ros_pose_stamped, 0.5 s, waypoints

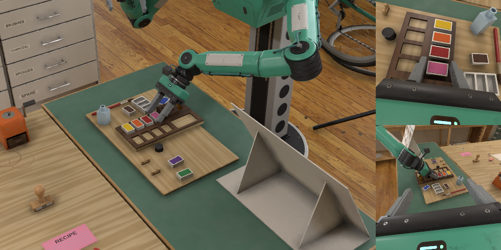R 527 -125 1075, 42 86 -31, 91 -37 19, 110. L 658 187 849, 71 -6 -70, -9 -100 0, 48. Camera 1593 1439 1975, -52 -61 -60, -76 65 0
right_pose: {position: {x: 0.5275, y: -0.1253, z: 1.0754}, orientation: {x: -0.638, y: -0.497, z: -0.528, w: 0.259}}
right_gripper: {position: 0.1100}
left_pose: {position: {x: 0.6580, y: 0.1865, z: 0.8492}, orientation: {x: 0.921, y: -0.039, z: 0.388, w: 0.017}}
left_gripper: {position: 0.0481}

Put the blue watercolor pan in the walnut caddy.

right_pose: {position: {x: 0.5275, y: -0.1252, z: 1.0754}, orientation: {x: -0.638, y: -0.498, z: -0.527, w: 0.258}}
left_pose: {position: {x: 0.6373, y: 0.1778, z: 0.8792}, orientation: {x: 0.922, y: 0.003, z: 0.388, w: -0.001}}
left_gripper: {position: 0.0441}
